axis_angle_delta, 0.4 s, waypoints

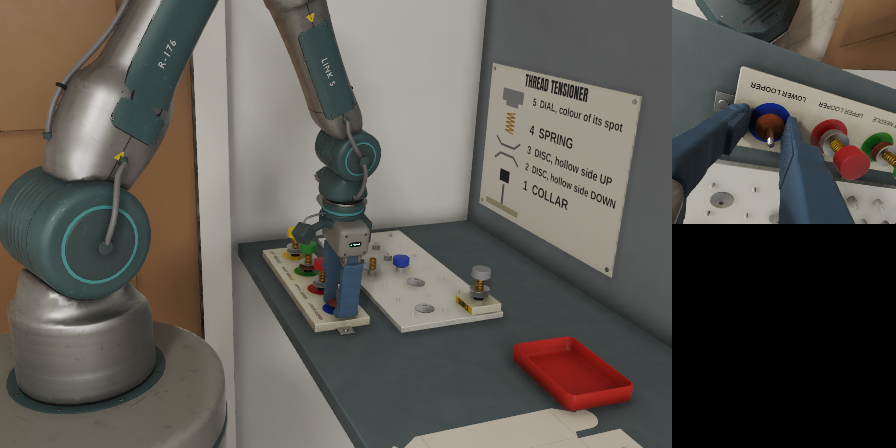R 428 -160 28, 9 9 -99, 76 64 13, 39. Base. Camera -549 -507 517, 89 32 -33, 34 -94 2

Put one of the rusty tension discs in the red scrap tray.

position: 0.0 0.0 0.0; rotation: -0.48 0.87 -0.02 0.5; gripper: 2.6
base: 0.0 0.0 0.0
